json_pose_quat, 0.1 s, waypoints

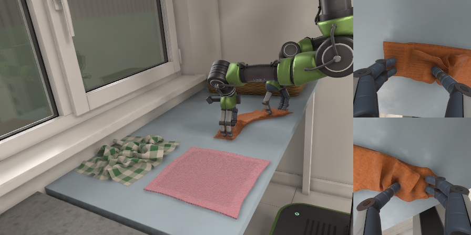R 243 -97 800, 0 0 -100, -51 -86 -1, 50, tips 0 -33 145, 12 35 146, -12 34 146. L 351 134 798, 0 0 -100, 8 -100 0, 72, tips 0 49 144, 12 -41 146, -12 -40 146. Base. Camera -30 1043 1231, 53 -77 -35, -85 -52 -12
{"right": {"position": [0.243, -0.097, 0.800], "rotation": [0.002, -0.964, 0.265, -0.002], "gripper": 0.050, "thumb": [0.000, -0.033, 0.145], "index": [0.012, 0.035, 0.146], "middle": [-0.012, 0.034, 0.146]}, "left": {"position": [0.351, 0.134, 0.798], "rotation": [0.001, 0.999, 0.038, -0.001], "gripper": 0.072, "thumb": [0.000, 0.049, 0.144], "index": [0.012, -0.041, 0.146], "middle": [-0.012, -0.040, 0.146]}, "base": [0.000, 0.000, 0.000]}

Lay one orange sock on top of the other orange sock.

{"right": {"position": [0.241, -0.100, 0.799], "gripper": 0.009, "thumb": [0.000, -0.011, 0.138], "index": [0.012, 0.014, 0.142], "middle": [-0.012, 0.014, 0.142]}, "left": {"position": [0.351, 0.138, 0.798], "rotation": [-0.002, 0.999, 0.038, -0.001], "gripper": 0.062, "thumb": [0.000, 0.043, 0.145], "index": [0.012, -0.035, 0.147], "middle": [-0.012, -0.035, 0.147]}}
